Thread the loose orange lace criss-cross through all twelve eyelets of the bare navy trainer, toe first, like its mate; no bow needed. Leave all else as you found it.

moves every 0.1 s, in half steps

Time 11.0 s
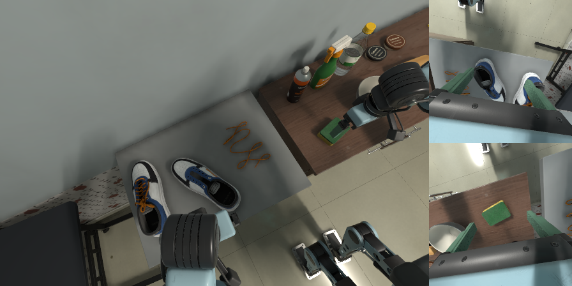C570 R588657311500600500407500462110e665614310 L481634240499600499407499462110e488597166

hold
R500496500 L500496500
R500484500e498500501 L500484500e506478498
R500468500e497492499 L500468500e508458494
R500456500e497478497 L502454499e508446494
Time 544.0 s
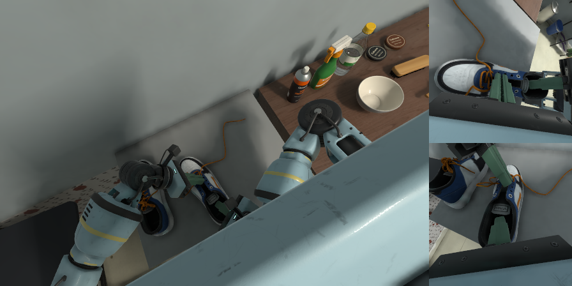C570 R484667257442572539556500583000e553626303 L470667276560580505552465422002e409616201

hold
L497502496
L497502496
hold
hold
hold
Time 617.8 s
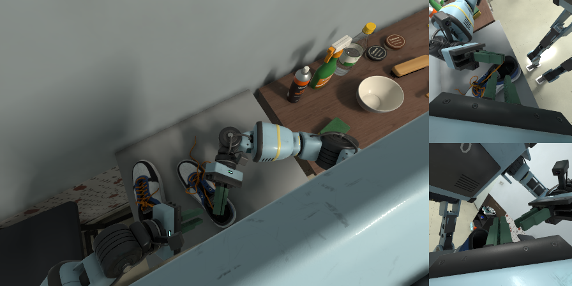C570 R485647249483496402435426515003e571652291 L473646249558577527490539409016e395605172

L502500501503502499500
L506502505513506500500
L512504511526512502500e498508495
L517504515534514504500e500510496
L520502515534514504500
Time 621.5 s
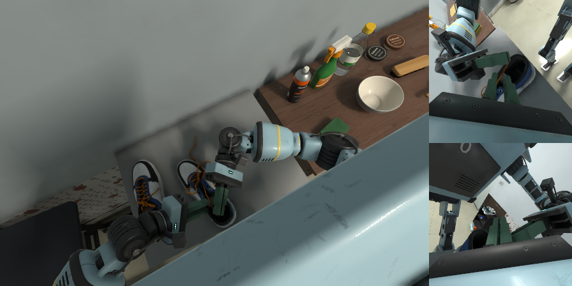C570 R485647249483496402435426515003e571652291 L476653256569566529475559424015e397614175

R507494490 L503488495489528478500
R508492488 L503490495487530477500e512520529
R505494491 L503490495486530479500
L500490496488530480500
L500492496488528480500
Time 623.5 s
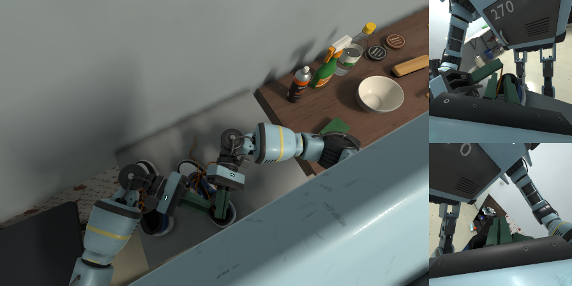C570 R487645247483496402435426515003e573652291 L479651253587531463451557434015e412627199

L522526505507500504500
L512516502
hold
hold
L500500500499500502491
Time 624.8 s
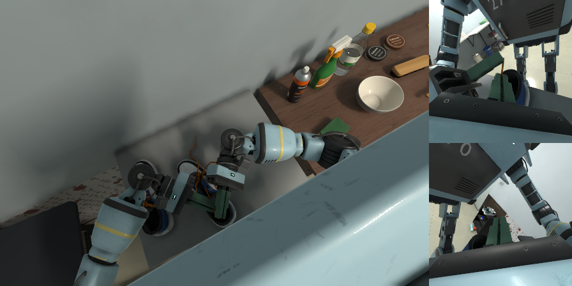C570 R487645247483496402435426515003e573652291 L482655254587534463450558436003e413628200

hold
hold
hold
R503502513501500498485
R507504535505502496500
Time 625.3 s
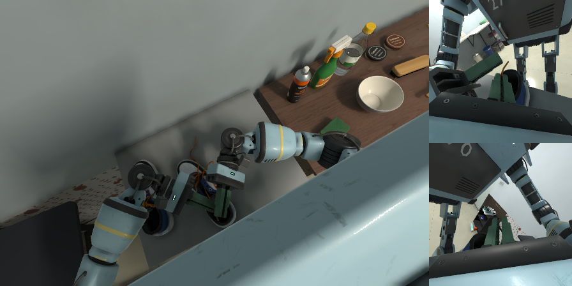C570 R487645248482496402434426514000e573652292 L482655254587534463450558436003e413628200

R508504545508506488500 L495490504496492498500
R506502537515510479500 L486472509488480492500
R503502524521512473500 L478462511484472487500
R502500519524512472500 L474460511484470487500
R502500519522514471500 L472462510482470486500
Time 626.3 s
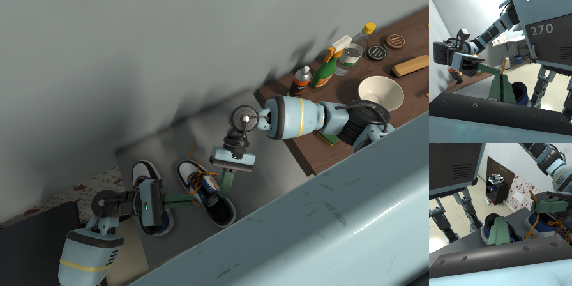C570 R489645261471541413410458510000e581632304 L470640259599511503498544410003e403628181

R504496513522514471500 L464478509482468486500
R505494512522514471500 L463478506484470487500
R503496511523512473500 L458474508485470486500
R503496511523512473500 L453468512485470486500
R504498509522512471500 L447460515482470486500
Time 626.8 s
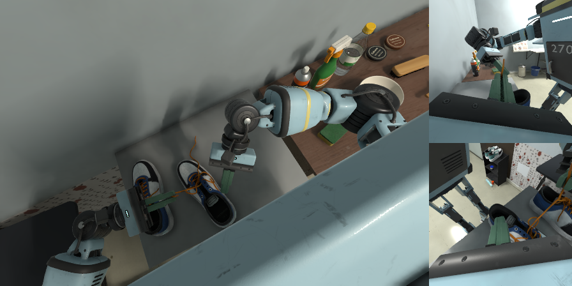C570 R490644264476567429403483517000e580621308 L458632262594500533532526409003e400627168

R504498509522514471500 L441450519482470486500
R504500506521516473500 L436442519484468487500e485466463
R502500505520518474500 L435434516484470487500e485460463
R501502503515522480500 L433426513484472487500e486458461
R496502503509530487500 L429418506486474488500
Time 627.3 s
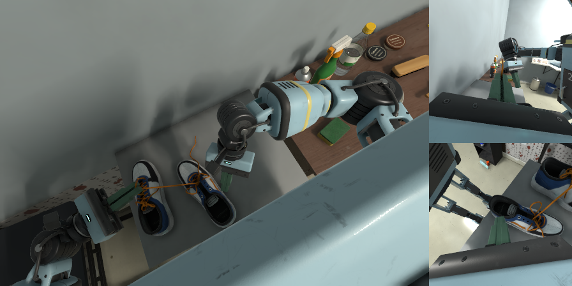C570 R490645265482582445405501533000e575612310 L440614266581497558558507419003e396618158

R495502502508536493500e513480505 L436420501489478490500
R491500500507536495500 L452434498492482494500
R490502497507536495500 L471458496494488495500
R490502497507538495500 L488480498
R489502499507538495500
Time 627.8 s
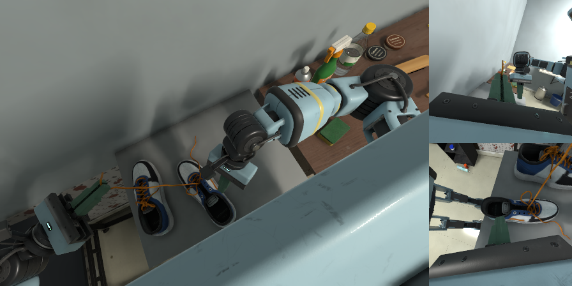C570 R488645265470587460422502563000e577608311 L431602266574496568568500426003e394611152

R489502499507538495500
R488502496505538494500
R489502495505538494500
R491502495507536495500
R490504497507536495500
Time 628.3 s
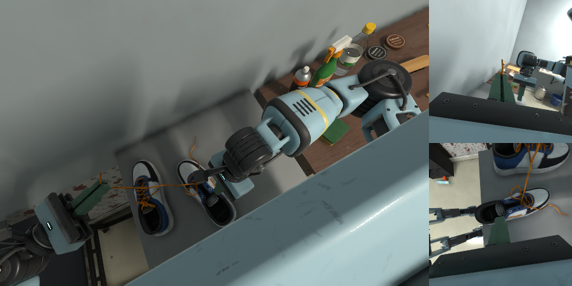C570 R485646264464590477448501586000e575604311 L431602266574496567567500426003e394611152

R490502497505538498500
R488502496504538506500e494492499
R488502494501536512500e500498500
R487502495499536515500
R487504495500536513500
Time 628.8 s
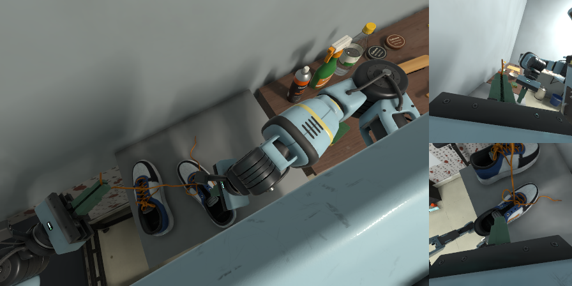C570 R482647263452587493481497598000e572604311 L431602266574496567567500426003e394611152

R487502495502536514500
R487504495502536514500
R489506495500536513500
R488506496500536513500
R490508497500536513500
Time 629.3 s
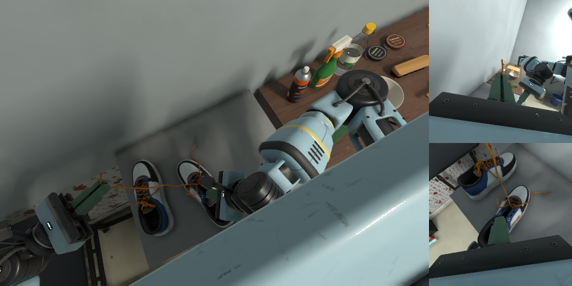C570 R479648262442580512515496599000e567609310 L431602266574496567567500426003e394611152

R491510495502536514500e466524492
R494512495502536514500e463524490
R495514497500536513500
R495514497500536513500
R500530496502528510500
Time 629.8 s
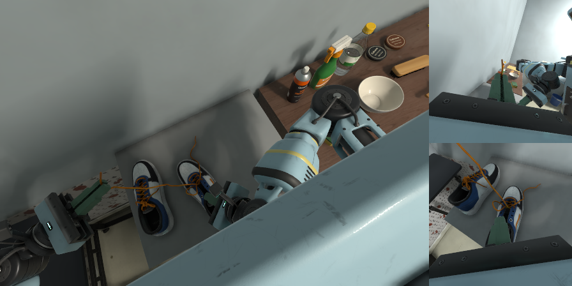C570 R477651261439573530544500590000e557617306 L431602266574496567567500426003e394611152

R510556489
R514556491
R509530496500500500500
hold
hold
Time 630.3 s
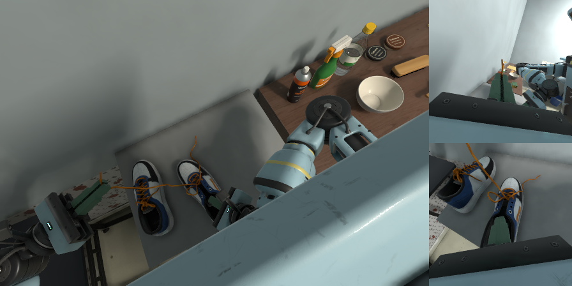C570 R479660260439572534549500587000e557625304 L431602266574496567567500426003e394611152

hold
hold
hold
hold
hold
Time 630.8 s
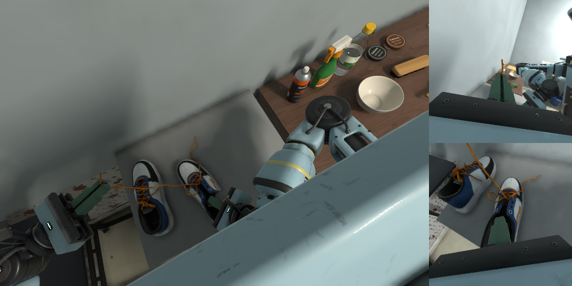C570 R479660260439572534549500587000e557625304 L431602266574496567567500426003e394611152

hold
L500498500
L498496499
L496492498
L494490499
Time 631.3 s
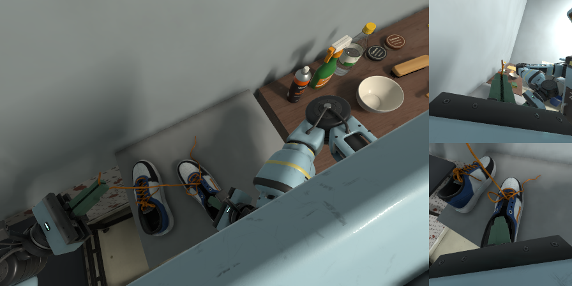C570 R479660260439572534549500587000e557624304 L431601265574496567567500426003e394611152

L494490499
L494492499
L494492499
L495490497
L495490497
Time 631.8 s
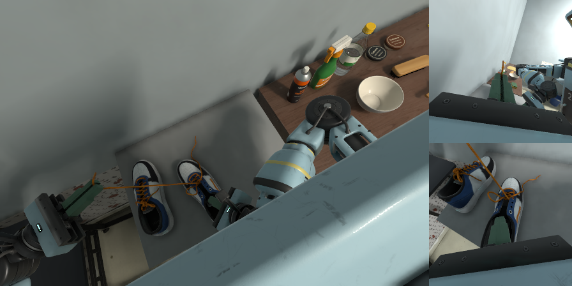C570 R479660260439572534549500587000e557624304 L429599265574496567568500426003e394610151

L494490499
L494492499
L496492498
L496492498
L494490499
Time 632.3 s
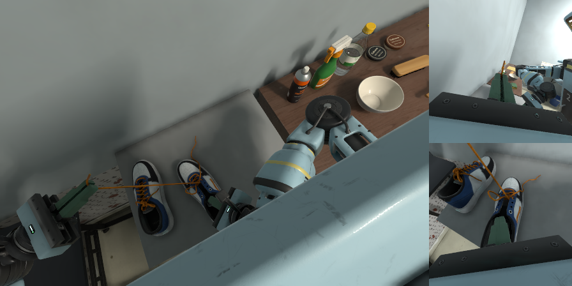C570 R479660260439572534549500587000e557624304 L428596265574496567568500426003e394609151

L494490499
L502502501
hold
hold
hold
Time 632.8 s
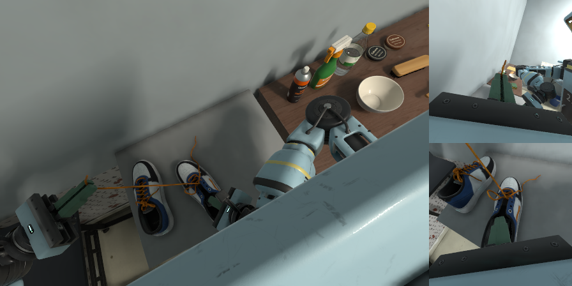C570 R479660260439572534549500587000e557624304 L428596265574496568568500426003e394609151

hold
hold
hold
hold
hold
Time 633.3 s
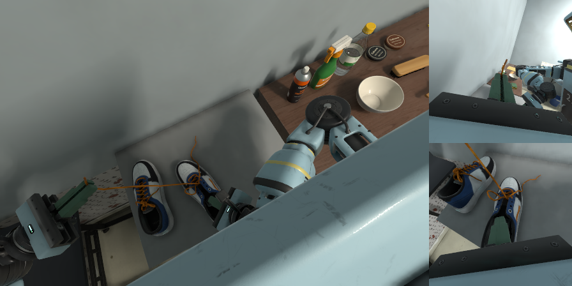C570 R479660260439572534549500587000e557624304 L428596265574496567568500426003e394609151

hold
hold
hold
hold
hold
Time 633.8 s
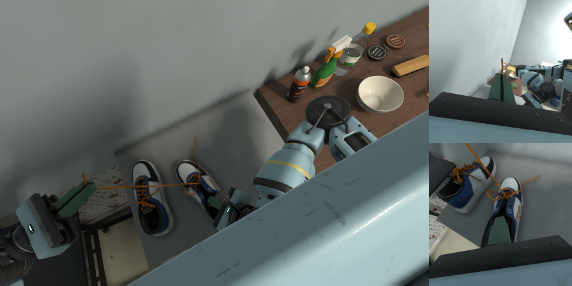C570 R479660260439572534549500587000e557624304 L428596265574496567568500426003e394609151

hold
hold
hold
R507484508496512495516
R516470517492524489500
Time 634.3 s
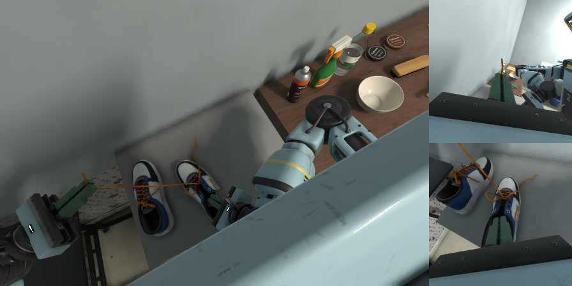C570 R480658261443574536554501584011e557624304 L428596265574496567568500426003e394609151

R517468524489528486500e485466508
R513474531489528487500e490450511
R510478537489528487500e494446512
R507486539490528488500e497452510
R502494544492526489500e502470505
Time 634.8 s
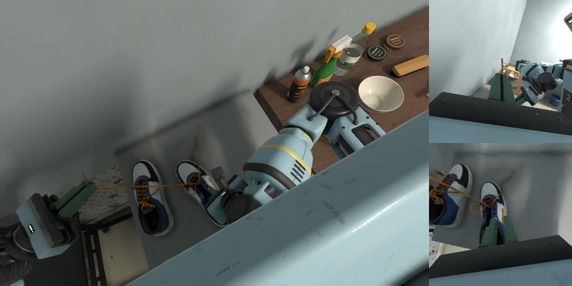C570 R483652270462583540573501568016e554613306 L428596265574496567568500426003e394609151

R496500552496526494500e507486504
R489510569499524497500e513498505
R482512583502524501500
R476516595502524501500 L500500500
R473520601502524501500
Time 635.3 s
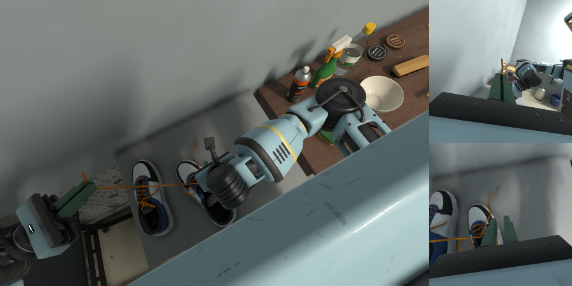C570 R478655291474584547587500549016e557612307 L428596265574496567568500426003e394609151

R472526603502524501500
R473528596504524502500
R474528581504522502500
R478530565502520501500e481506493
R480532553502520501500
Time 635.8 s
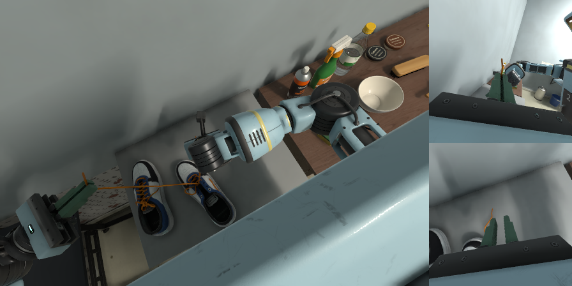C570 R472663313484583553595500530016e555614306 L428596265574496568568500426003e394609151

R478534543499518502500
R478540534497516501500
R474540529500516500500
R472544524500516500500
R470546518498516499500
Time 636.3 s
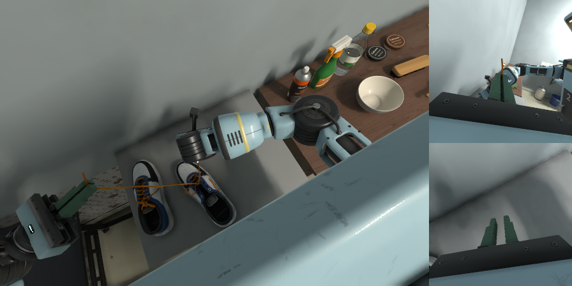C570 R465674322492584553599500514016e547619302 L428596265574496567568500426003e394609151

R471548512497516501500
R475548505499516502500
R484530501500510500500
R494510499
hold
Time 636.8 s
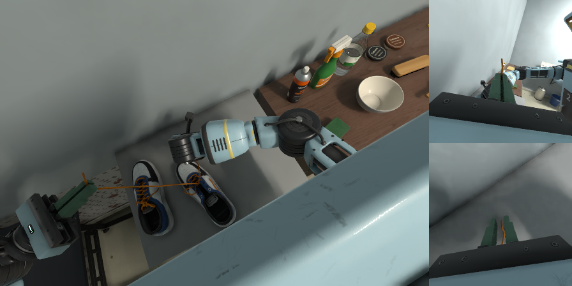C570 R460682323498585553600500505016e538623296 L428596265574496567568500426003e394609151

hold
hold
hold
hold
hold
